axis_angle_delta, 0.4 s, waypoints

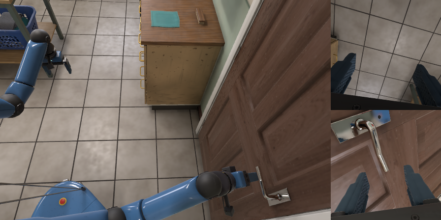R 675 -556 1065, 71 -43 -56, -37 46 -81, 58. L 537 458 942, 4 1 -100, -76 65 -2, 94. Camera 298 -421 1828, 43 30 -85, 66 -74 7

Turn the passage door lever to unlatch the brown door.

right position: 0.9 -0.8 -0.3; rotation: -0.67 -0.44 0.60 7.2; gripper: 5.4
left position: -2.9 3.7 -0.5; rotation: 0.07 -0.01 1.00 5.3
